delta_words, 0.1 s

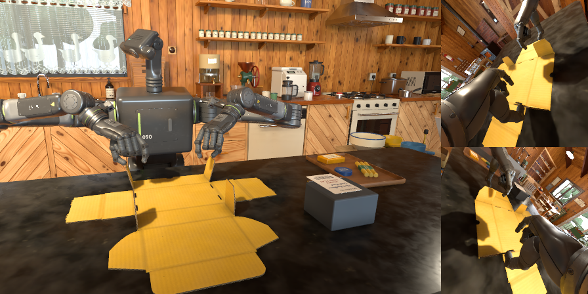R -247 271 809, 24 97 -7, 93 -25 -28, 34, tips 19 15 115, 15 86 119, 6 43 75, -10 40 66, -21 39 59. L -36 271 877, -15 97 -20, 59 25 77, 35, tips 19 -15 115, 15 -86 119, 6 -43 75, -10 -40 66, -21 -39 59. Base. Camera 353, 0 27 96, 100 -1 0

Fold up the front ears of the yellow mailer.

R left 10 up 4 near 4 tipright 1 open 3t502497501m500500500r500500500l500500500 L right 10 up 4 away 1 tipleft 1 open 3t503503502m500500500r500500500l500500500 B500500500
